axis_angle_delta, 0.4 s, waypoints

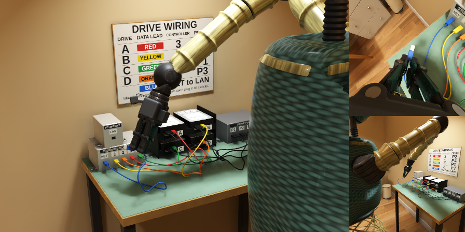R 592 172 147, -3 49 -87, 49 -75 -44, 10. Base. Camera -493 692 619, 82 -49 -30, -52 -85 -3

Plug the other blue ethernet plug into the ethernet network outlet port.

position: 2.7 0.3 0.0; rotation: 0.64 0.18 -0.74 25.7; gripper: 0.6
base: 0.0 0.0 0.0
